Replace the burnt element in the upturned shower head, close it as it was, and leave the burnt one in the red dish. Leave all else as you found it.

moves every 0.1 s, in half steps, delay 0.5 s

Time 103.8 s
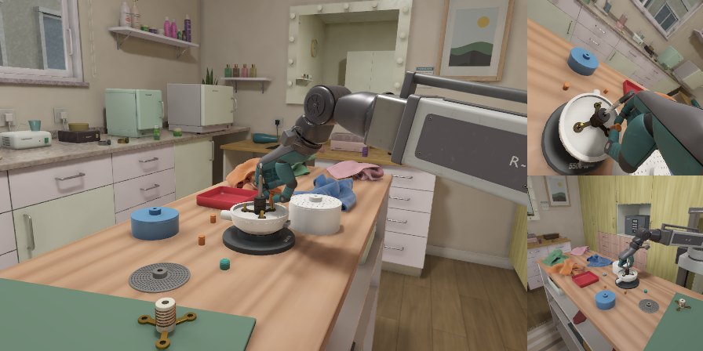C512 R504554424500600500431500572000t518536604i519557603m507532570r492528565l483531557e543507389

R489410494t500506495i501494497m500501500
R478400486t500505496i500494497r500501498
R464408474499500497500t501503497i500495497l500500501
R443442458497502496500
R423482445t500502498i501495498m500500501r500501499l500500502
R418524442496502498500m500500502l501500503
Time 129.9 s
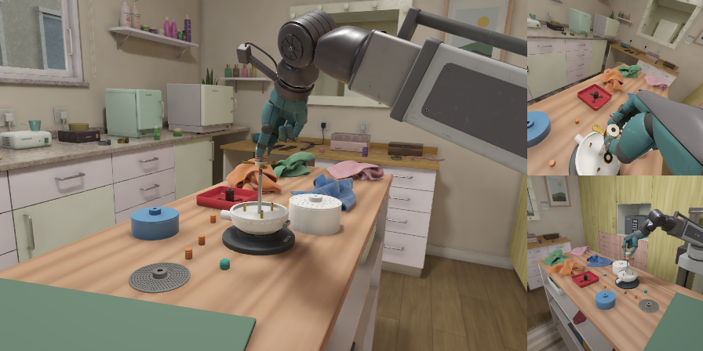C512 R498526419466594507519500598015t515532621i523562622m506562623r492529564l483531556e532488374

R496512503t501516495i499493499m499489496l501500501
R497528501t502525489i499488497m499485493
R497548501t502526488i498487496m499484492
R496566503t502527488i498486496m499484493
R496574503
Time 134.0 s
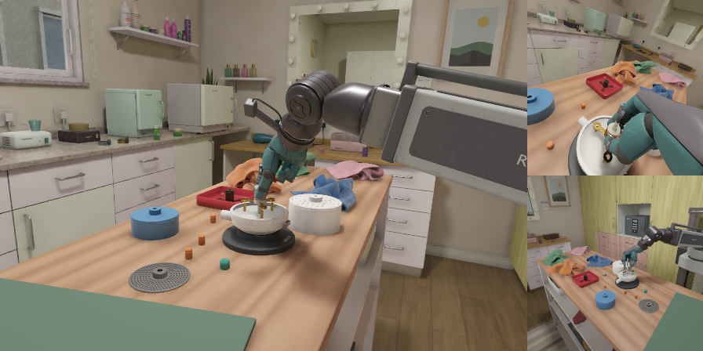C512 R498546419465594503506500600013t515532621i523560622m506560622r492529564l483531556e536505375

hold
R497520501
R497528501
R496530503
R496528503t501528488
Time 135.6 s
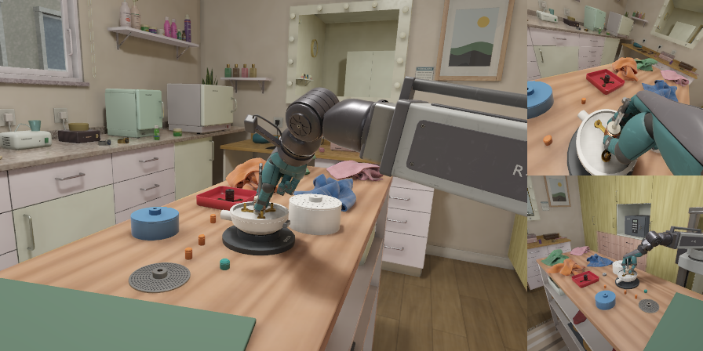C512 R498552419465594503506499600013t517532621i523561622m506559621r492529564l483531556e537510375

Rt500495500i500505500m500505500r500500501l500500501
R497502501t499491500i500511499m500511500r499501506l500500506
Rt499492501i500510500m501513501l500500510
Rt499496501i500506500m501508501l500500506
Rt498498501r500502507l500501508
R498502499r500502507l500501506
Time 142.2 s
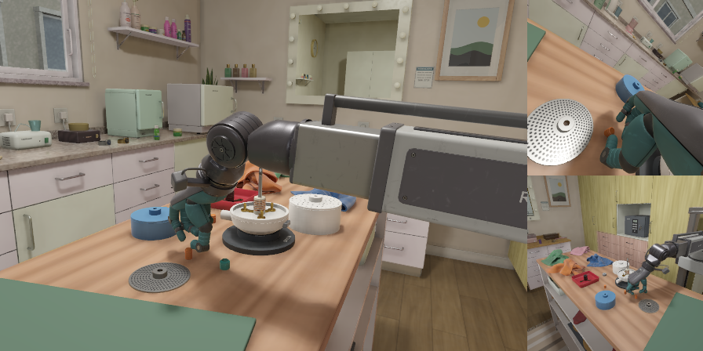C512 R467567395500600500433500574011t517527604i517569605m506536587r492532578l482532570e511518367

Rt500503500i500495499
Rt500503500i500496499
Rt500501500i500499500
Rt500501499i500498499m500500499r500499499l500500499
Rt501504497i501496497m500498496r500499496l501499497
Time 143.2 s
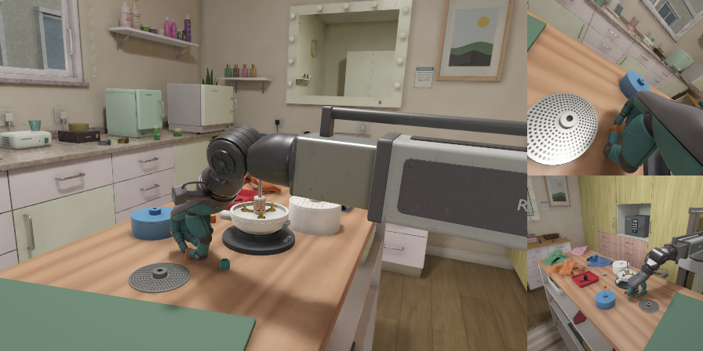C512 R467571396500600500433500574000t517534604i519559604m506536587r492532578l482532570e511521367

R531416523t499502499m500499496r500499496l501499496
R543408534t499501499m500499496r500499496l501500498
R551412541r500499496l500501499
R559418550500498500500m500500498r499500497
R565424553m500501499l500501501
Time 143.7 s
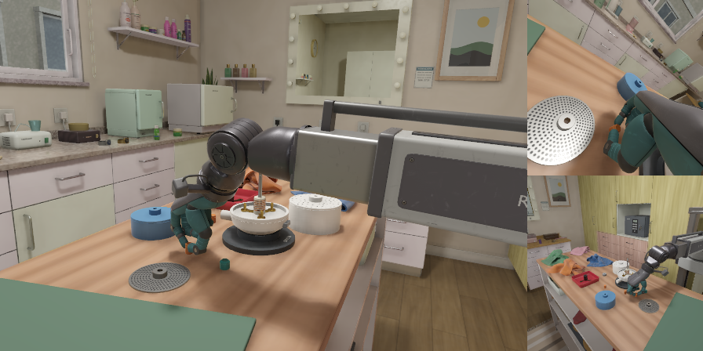C512 R468567396500600500433500574000t518536604i519558604m507533581r492530572l483531564e512518367

R568428555
R570434556
R574442560499498497500i500496498m500500501r500501500l501500502
R574458560
R561502551
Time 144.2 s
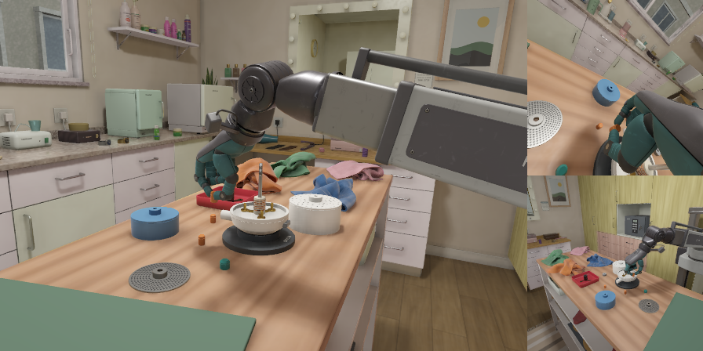C512 R479545405500600500432500574000t518536604i519559604m507532576r492529568l483531560e522499374

R544550537r500500499
R521582520
R507590508
R499576502
R497552501
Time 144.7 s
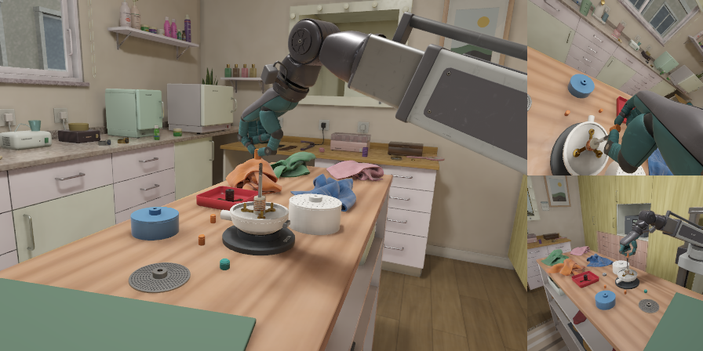C512 R498529420500600500431500572000t518536604i519559604m507533576r492530569l483531561e537486387

R497528501
R498514499
hold
R499502502500498500500
hold
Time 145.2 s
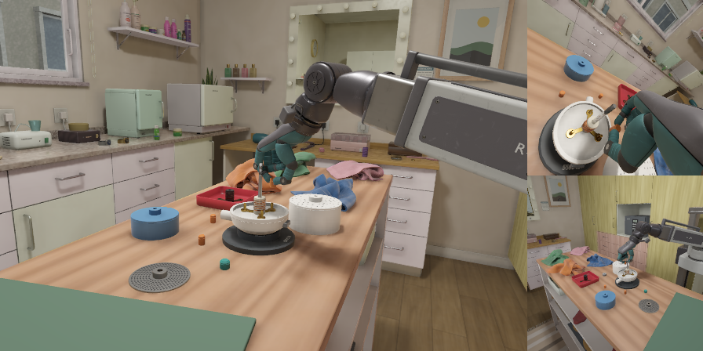C512 R504546425501600499431501572000t518536604i519559604m507533576r492530569l483531561e543501390

hold
hold
hold
hold
R499504497
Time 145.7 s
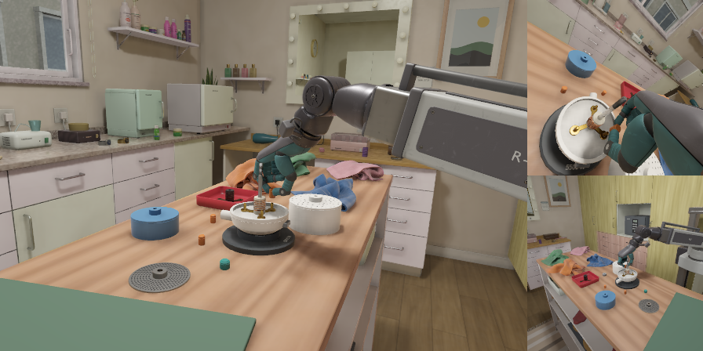C512 R504550424501600500431501572000t518536604i519559604m507533576r492530569l483531561e543504390

R497508496498500499500
R497514496
R498518499499500497500
R500520500
R499518502
R499512502
R497508501
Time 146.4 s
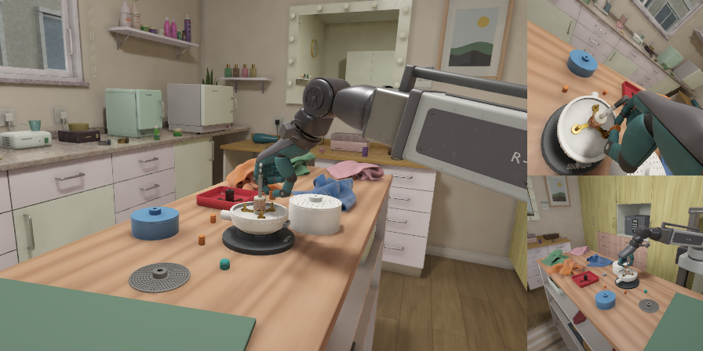C512 R504551424501600499431501572000t518536604i519559604m507533576r492530569l483531561e543505390

hold
hold
hold
Rt500500499i501498499r500500499l500500501
Rt499500500i500499500r500501500l500501500
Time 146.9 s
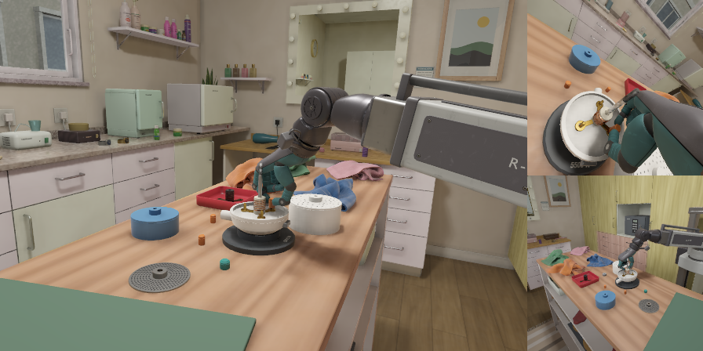C512 R504555424502600499431502572000t518536604i519559604m507533576r492530569l483531561e542508390

Rt500499500i500501500r499500500l501500500
Rr500499500l501500500
Rt501499500i500501500r500499500
Rt500498500i499501500
Rt500495500i499505501l500500501
Rt500494500i499506500m500501503r500501503l500500504
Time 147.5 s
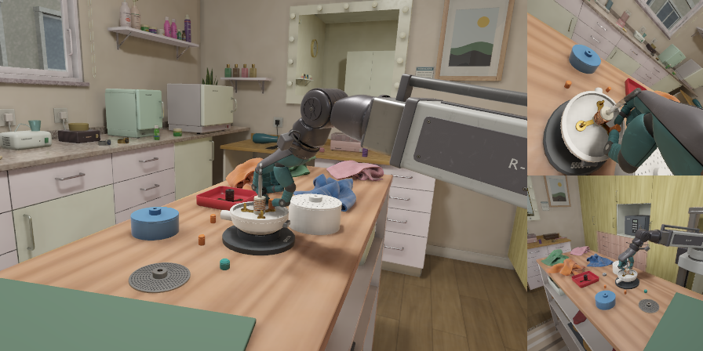C512 R504556424502600499431502572000t517535604i519559604m507533576r492530569l483531561e542508389

Rt500497500i500504500m500502505l500500505
Rt500501500i500501500m500502506l500500505
R499496502t500502500m500503505r499501503l500500504
R499490502499500502500t500501500m500501503r499501503
R502484501501500503500t500503500i500497500m499501505r499501504l500502505
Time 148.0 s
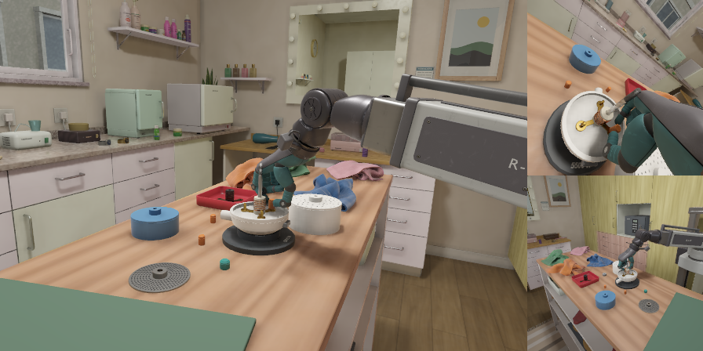C512 R504556424502600499431502572001t518531604i518563605m507533576r492529570l483531561e542508389

R502482501t500504500i501495499
R500486500502500501500t500504500
Rt500503500
R499500502t500500499i500498499m500500499r500499499l500501500
Rt500498500i500499500m500501500l500500501
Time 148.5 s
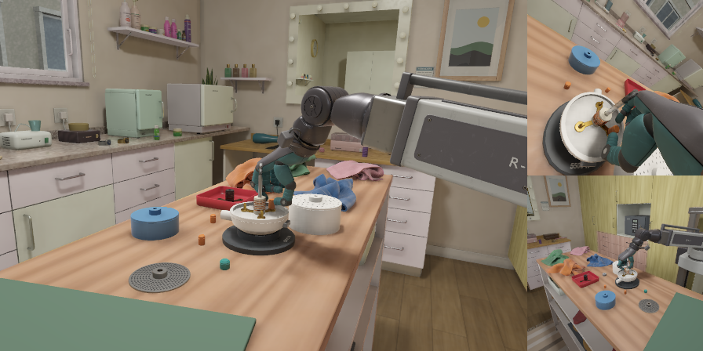C512 R504554424501600499431502572005t518531604i518565605m507536583r491531576l482531567e542507390

Rt500501500i500496499
Rt500504500
Ri501496499
Rt500504500i501496499
Rt500503500i501496499
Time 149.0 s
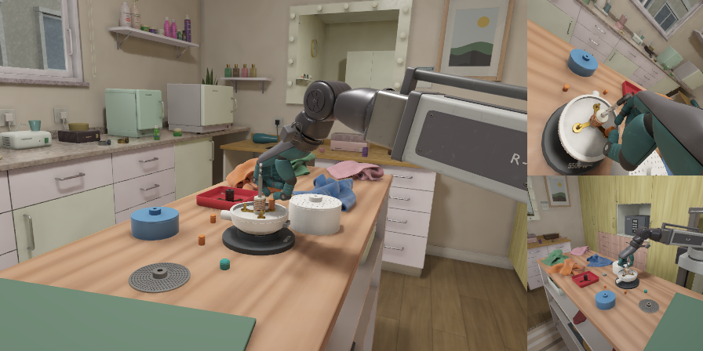C512 R504552424500600500431500572000t518535604i519560604m506536586r491532578l482532570e543506389

hold
Rt500503500
R497502501
R497508501t500503500
R499514502
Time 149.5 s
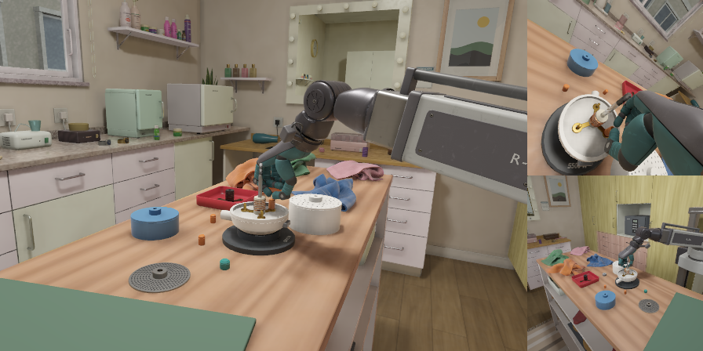C512 R504552424500600500431500572000t518538604i520555603m506537587r491531578l481532571e543506389

R500518500t500503500
R499520502t500502500
R496524503
R498528504
R498528504
Rt500497503i499501502
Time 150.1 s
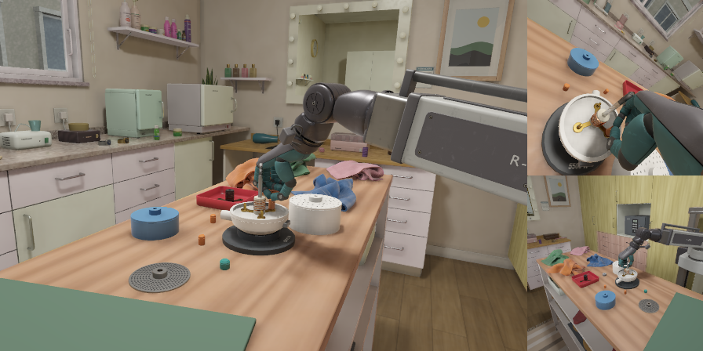C512 R504553424500600500431500572000t517541604i520554603m506537587r491531578l481532571e543507389

Rt501500502i500499501m500499499r500500498l501500499
R498502504500500500500t501503501i500496500m501498496r500499496l502500497
Rt502505500i501495499l502499496
Rt502506499m500498496r500499496l502499496
Rt502507498i501495497m500498496r500499496l502499496
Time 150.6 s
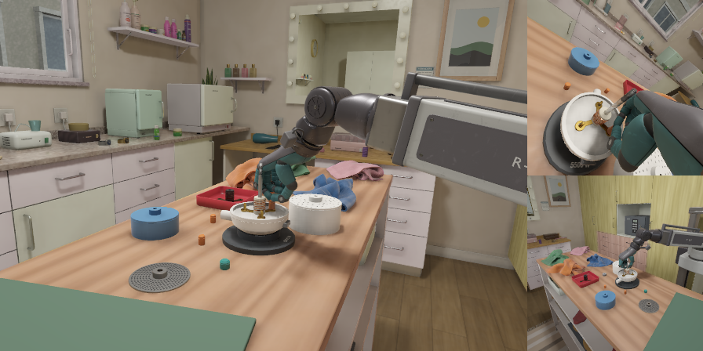C512 R504554424500600500431500572000t517542600i520553600m506537587r491531578l481532571e543508389

Rt501507498m500498496r500499496l501499496
R499504502m500499496r500499496l501499496
R500502500m500499496r500499496l501500496
R500500500t501506498m500499496r500499496
R499502502t500500501i500501500m500499496r500499496l501500497
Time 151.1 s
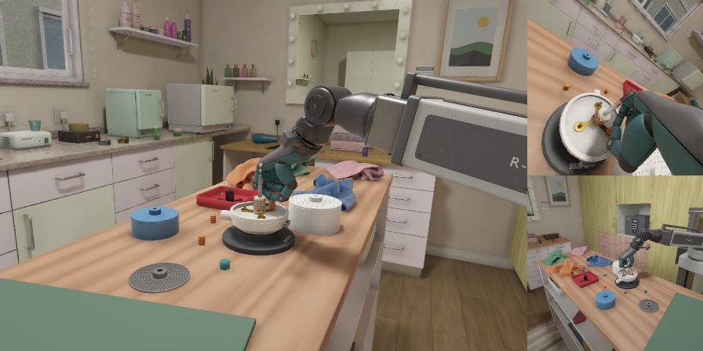C512 R504554424500600500431499572000t517541601i522551601m507535583r491530575l483531566e543507389

R498506504498500499500t500499501m500499496r500499496l500501499
R498502504t500498501i500502500m500500499r500500498l500501501
R498494504t500494503i499506502m500501505r500501503l500501504
R499490502t500490503i499511503m500503509r500503507l499501510
R499490502t500489502i498512503m500503510l499501507
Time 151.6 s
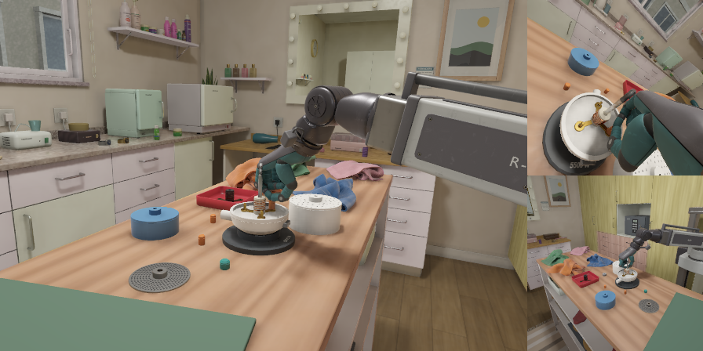C512 R504554424500600500431499572000t517542602i520551601m507533577r491529570l484530560e544507389

R499500502m500503508r500502506
R499512502t500497500i499503501l500501502
R497520501l500501502
R497522501l500501504
R500518500r500500501
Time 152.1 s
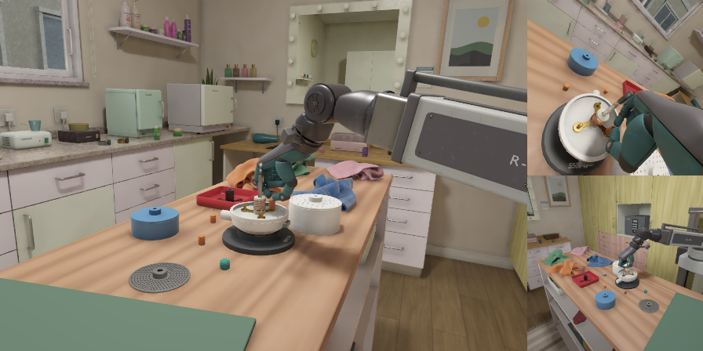C512 R504553424500600500431500572000t517537604i520558603m507533579r492529571l483531562e543506389

hold
hold
R497500501t501502500i500499500
Rt500505499i500496499
hold
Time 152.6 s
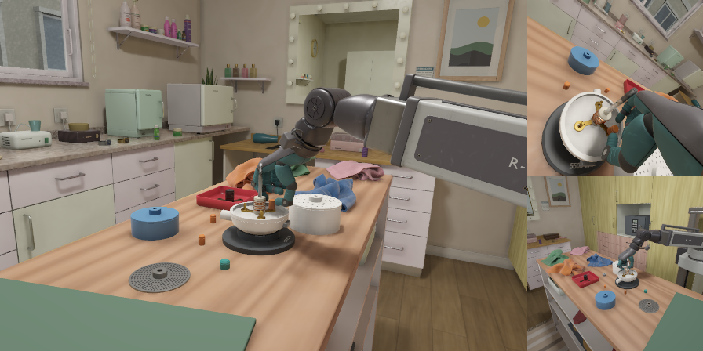C512 R504555424500600500431500572006t517530604i518566605m507536586r492531577l482532568e543508389

Ri500496500
Rt500502500i500496499
hold
Rt501497500i501496499
Rt500499499i500498499r500500499
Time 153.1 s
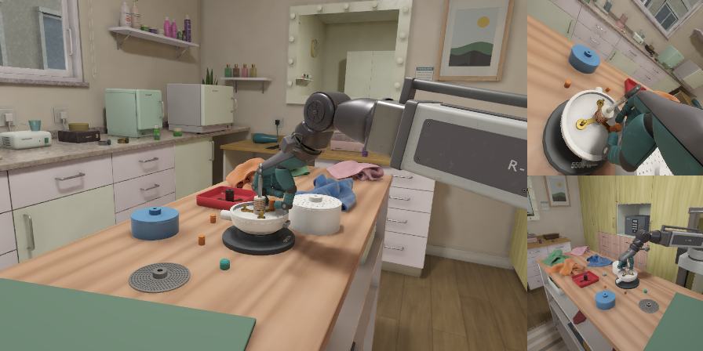C512 R504556424500600500431500572002t517532604i518564605m507536586r492531578l482532570e543509389

Rt500501499i500498499m500499497r500499496l501499497
Rt500501499m500498496l501499496
R500498500t500502500i500498499m500498496r500499496
Ri500497499m500499496r500499496l501500497
R499498502m500499497r500499496
Rm500500497r500499496
Rl500500499
Rt500501499m500500498r500500497
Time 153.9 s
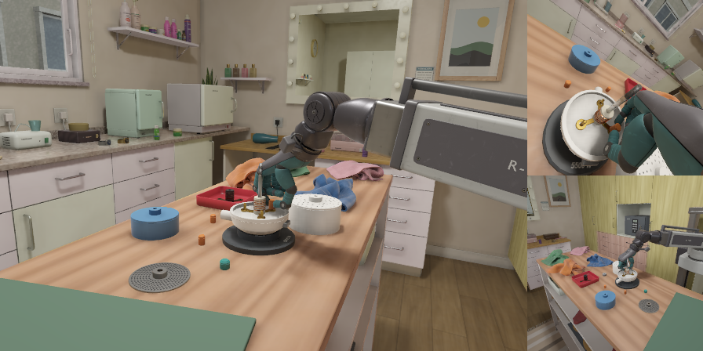C512 R504556424500600500431500572000t517534603i519560604m507535584r492531575l483532567e543509389

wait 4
R500498500
hold
hold
hold
R500500500i500498499r500500499
R500502500t500500501i500501500r500500501
Rt500499500r499500500
Rr500500499
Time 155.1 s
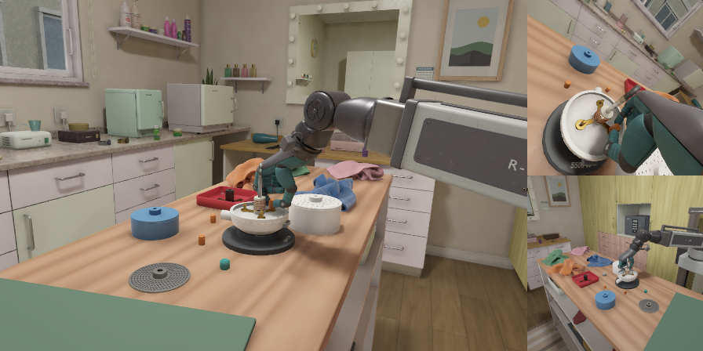C512 R504556424500600500431500572000t518535604i519560605m507534578r492530571l482531563e543509389

Rt500498500i500501500r500500499
Rt500498500
Rt500495501i499505500m500500501r500501500
Rt500493500i499508501m500501503r500501503l500500503
Rm500501505l500500505
Rm499501505r499501503
R497498501i500501500m499501504r499501503l500500504
R497480501m500501503l500501502
R497456501m500501503r500500502l500501502
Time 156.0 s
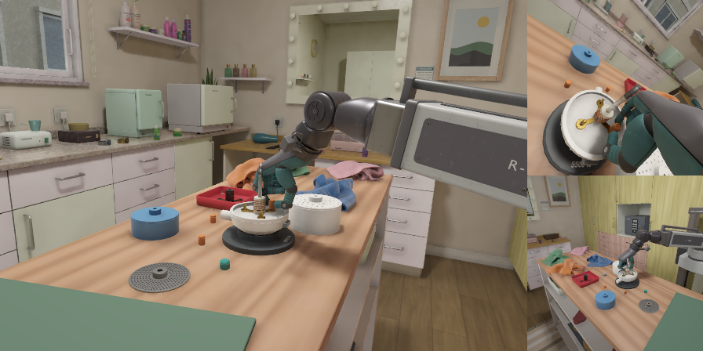C512 R504556424500600500431500572003t518531604i518564605m507534579r492530571l482531563e544509389

R495428504500506500500m500501502l500501502
R489410508499514502500r500500501
R479410514499524502500
R470426518500532504500
R466450520499538506500
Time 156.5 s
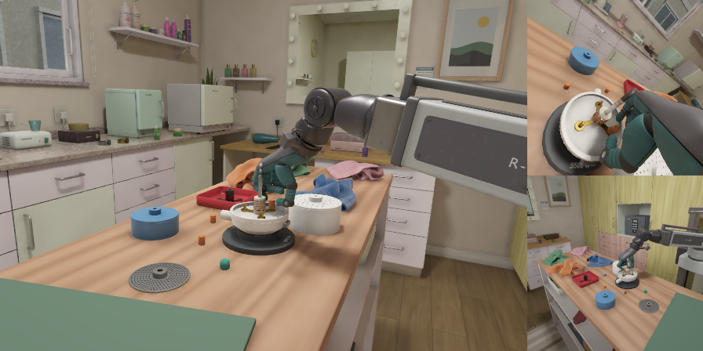C512 R504553424500600500431500572011t518526604i518569606m506535585r491532577l482532569e543508389

R465472520499540506500
R465490520500540504500
R465502520500540504500
R466510520500540504500
R466514520500538504500
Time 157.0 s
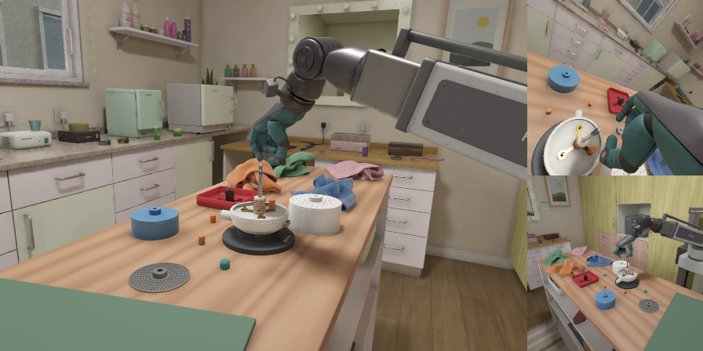C512 R499533427497600500446499584011t518526604i518569606m506536587r491532578l481532570e538491389

R466520520501538507500
R467526519501540507500
R467530519500540504500
R465532520500538504500
R465540520499538506500
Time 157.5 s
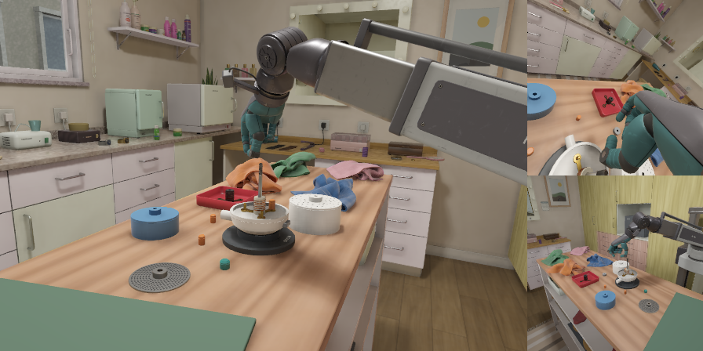C512 R490532432493600501479498598011t518526604i518569606m506536587r491532578l481532570e524489390

R466544520499540506500
R466552520500540504500
R465558518500538504500
R468570517500536504500
R474576515500532504500
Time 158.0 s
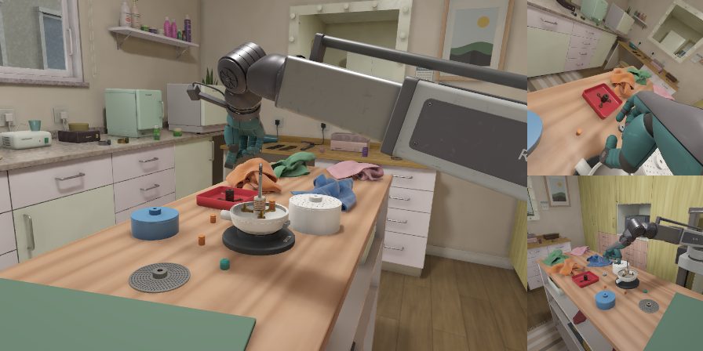C512 R481539436489599504514498599011t518526604i518569606m506536587r491532578l481532570e509494392

R484566509501520503500
R491548504499508502500
R497528501
R499514502500500500500
hold
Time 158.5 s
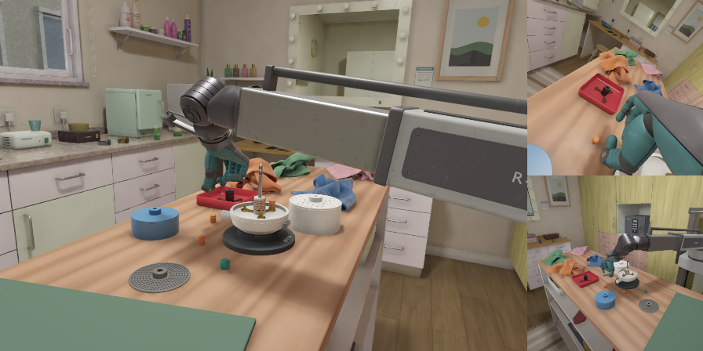C512 R473555441486599508547500588011t518526604i518569606m506536587r491532578l481532570e493506397

R500502500
hold
hold
hold
R497514501
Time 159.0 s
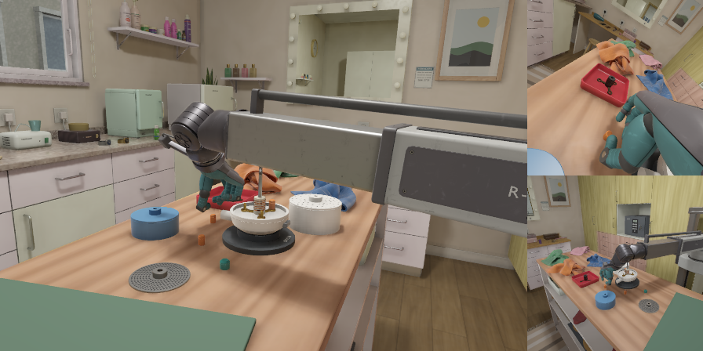C512 R471564442486599509552500585011t518526604i518569606m506536587r491532578l481532570e489516399

R496528498t500502500i500498499
R496532498t500505500i501494499
R498526499
R497518501
R499510502t500502500i500495499
R500504500i500495499
R500502500t500502500
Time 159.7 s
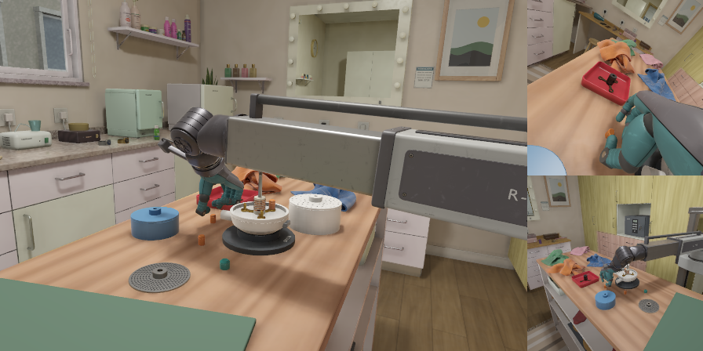C512 R471567442486599509552500585011t518526604i518569606m506536587r491532578l481532570e488518398

Rt500503500i501495499
Rt500504500i501496499
Rt500500499i500499500
Rt500502498i500498498m500500499r500499498l501500499
Rt501504497i501496497m500498496r500499496l502499496
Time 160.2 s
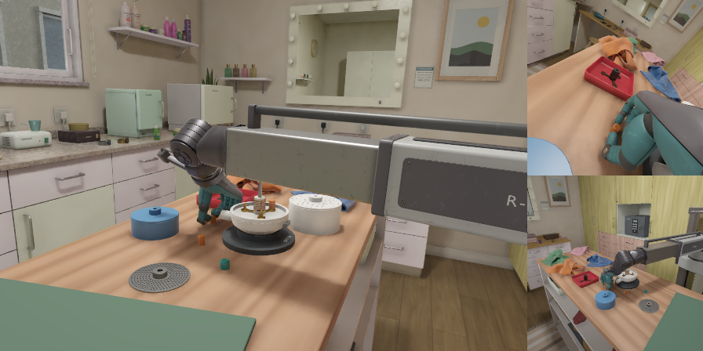C512 R471571441486599509552500585002t518532604i518561604m506536587r491532578l481532570e488522398

Rt500506497i501494496
R500496500t500504498i501495497m500498496r500499496l502499496
R500480500i501495498m500498496r500499496l502500496
R503460499m500498496r500499496l501500496
R510436490500502500500t500502498i501496498m500499496r500499496l501499496
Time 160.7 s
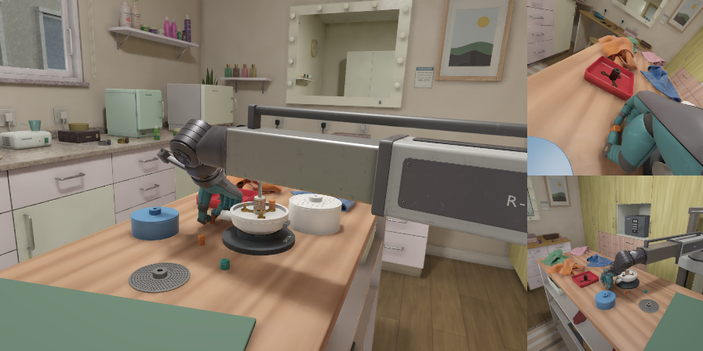C512 R471571441486599509552500585000t518533604i519558604m506536587r491532578l481532570e488522398

R518418480500504500500t500501499m500499496r500499496l500500497
R529410468500506500500m500499496r500499496
R538410459500506500500i500496498m500500497r500500496
R545416449498508499500
R550422445498510499500l500500501
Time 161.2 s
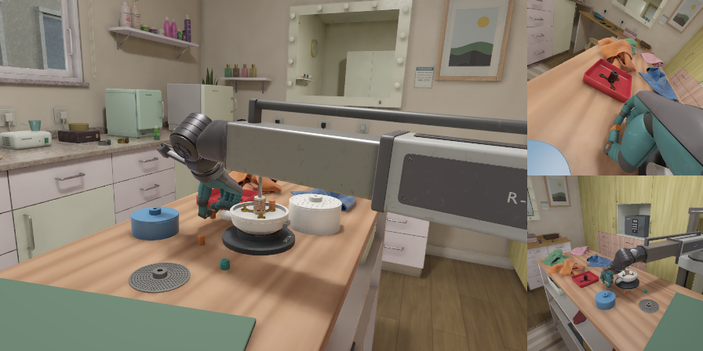C512 R471567441486599509552500585000t518536604i519558604m506533580r492530573l483531563e488518398

R555428441498510499500l501500502
R557436435500510500500
R560446430499512497500m500501501r500500499
R562462431499512497500t500501499
R549508447498508499500l500500502
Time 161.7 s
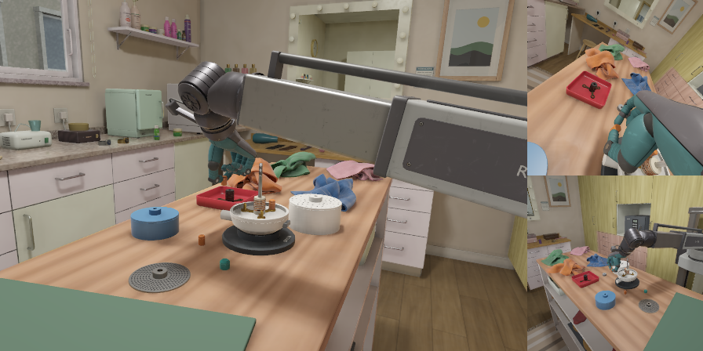C512 R479545432486599510556500583000t518535604i519559604m506532575r492529568l483531560e495500390

R532556465498506499500m500500501r500500499
R513584484
R503588495
R500570500
R499546502
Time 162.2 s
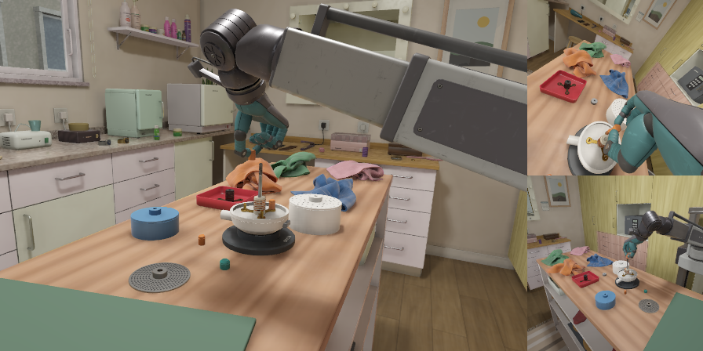C512 R494529415487599511564500577000t518535604i519559604m506533576r492529568l483531560e507487375

R499524502
R499514502
hold
hold
hold
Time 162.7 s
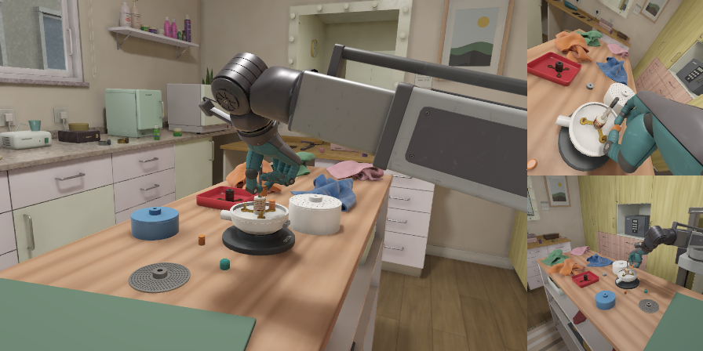C512 R499547410488599511566500575000t518535604i519559604m507533577r492529568l483531561e512502371

hold
hold
hold
hold
R498506504
R497512505
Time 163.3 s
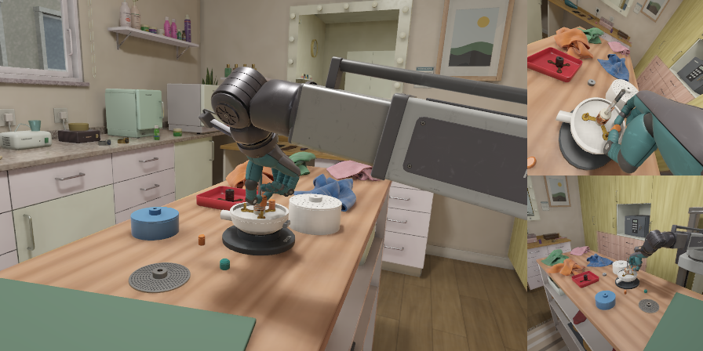C512 R499550410488599511566500575000t518535604i519559604m507533577r492529568l483531561e512505371

R498516504
R499518502
R499518502
R499516502
R499512502
R499508502
hold
R501502503
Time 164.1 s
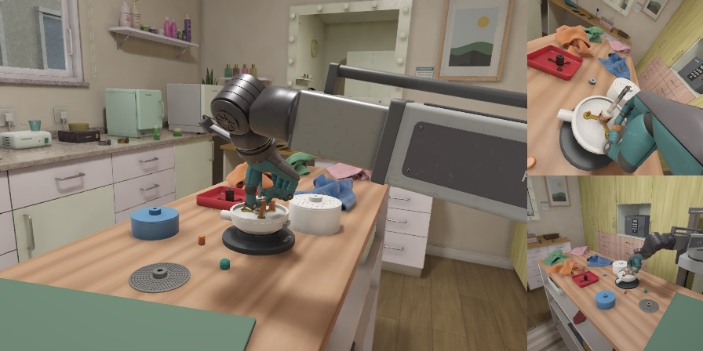C512 R499553411488599511566500575000t518535604i519559604m507533577r492529568l483531561e511507371

hold
hold
Rt499501499i500498499r499500500
Rt499500500i500501500r500500501l501500500
Rt500499500r500500499l500500499
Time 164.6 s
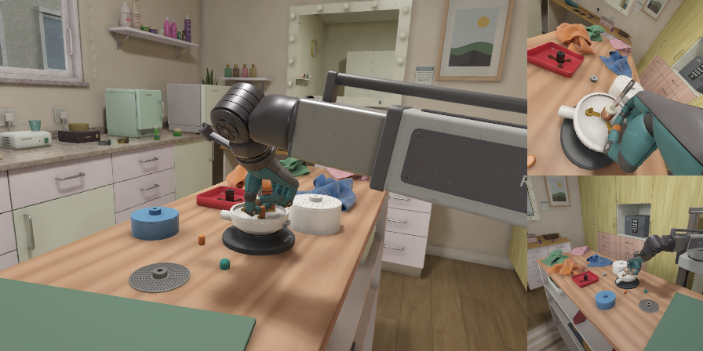C512 R499556411488599511566500575000t518535604i519559604m507533577r492529568l483531561e511509371

Ri500501500r500500499l500500499
Rt500498500i500501500l500500501
Rl500500501
Rt500495500i499505501r500500501
Rt500495500m500501503r500501503l500500504
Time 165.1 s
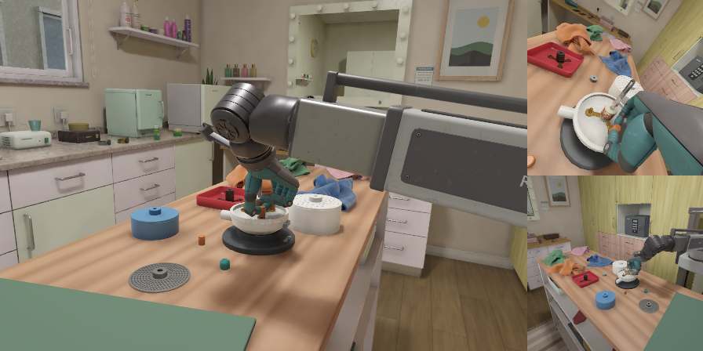C512 R499556411488599511566500575000t518535604i519559604m507533577r492529569l483531561e511509371

Rr499502505l501500505
Rt499500500m500501503r499502505l501500505
R498496499t499502500m500501503l501500504
R498488499m500501503r500501503l500501502
R500484500502500501500t500503500i501496499m500502507r500500503l500502504
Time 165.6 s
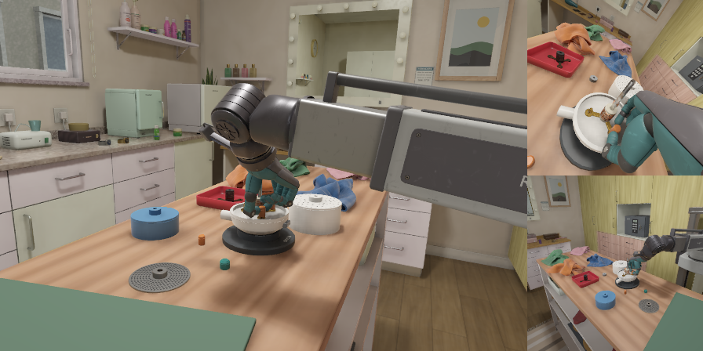C512 R499556411488599511566500575002t518531604i518562605m507533577r492529569l482530561e511509371

R499482502t500505500i501495499l500502504
R497486501
hold
Rt500499499
Rt500501498i500496498m500500498r500499498l501500499
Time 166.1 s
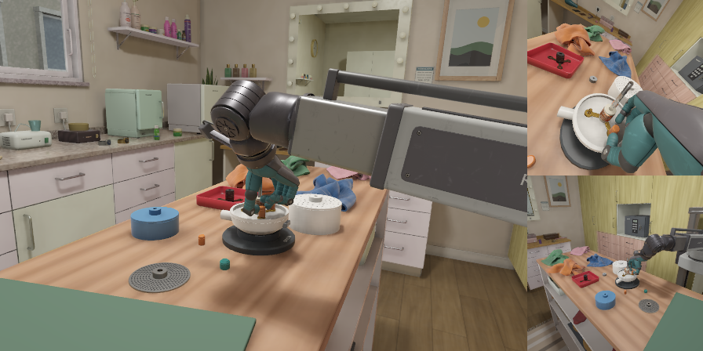C512 R499554411488599511566500575005t517530604i518565605m507535581r491532576l482531567e511509371

Rt501500500i500497500m499500500r500500499l500501501
Rt500504500i500496499r499500500
Rt500504501i501496500m500500501r500500501
Ri501495499
Rt500503500r500500499
Rt500503500i500498499r500500499
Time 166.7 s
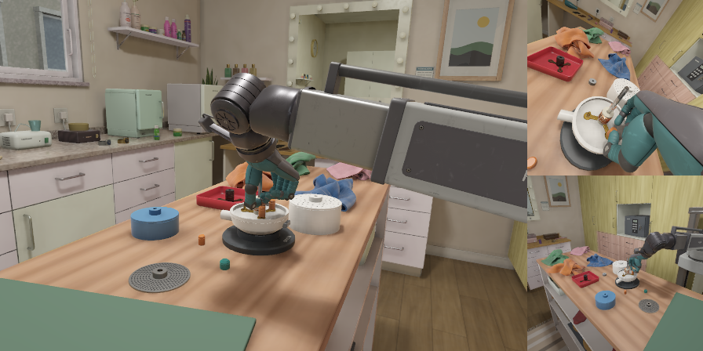C512 R498552411487599511566500575000t517534603i519558603m507536586r491531578l482532570e511506371

R499506502t500503500
R499514502t500503500
R499518502t500503500
R499522502
R501526503
